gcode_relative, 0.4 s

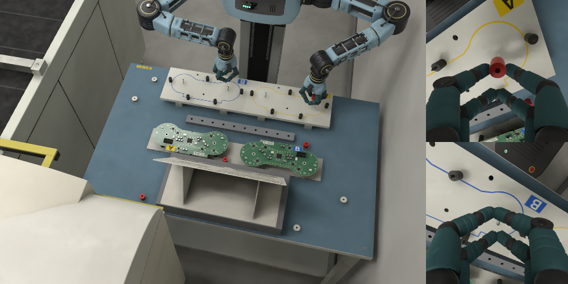R 332 -87 106, -2 -1 -100, -51 86 0, 0, tips 19 -9 127, 19 2 126, -19 5 127, -19 -5 127. L 365 270 98, 0 0 -100, 49 87 0, 15, tips 19 16 131, 19 -15 130, -19 -7 128, -19 7 128. Base. Camera 1446 163 1526, -48 -14 -86, -23 97 -3

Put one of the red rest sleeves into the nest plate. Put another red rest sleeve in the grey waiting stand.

T1 G91 G1 X0.0 Y0.0 Z0.0 A0.0 B0.0 C0.0 S13.4
T1 M100 (thumb) -0.1 -13.2 5.5
T1 M100 (index) 0.0 22.9 10.5
T1 M100 (middle) 0.0 24.2 10.7
T1 M100 (ring) 0.0 -23.9 10.8
T2 G91 G1 X0.4 Y0.8 Z-13.1 A0.0 B0.0 C0.0 S0.0
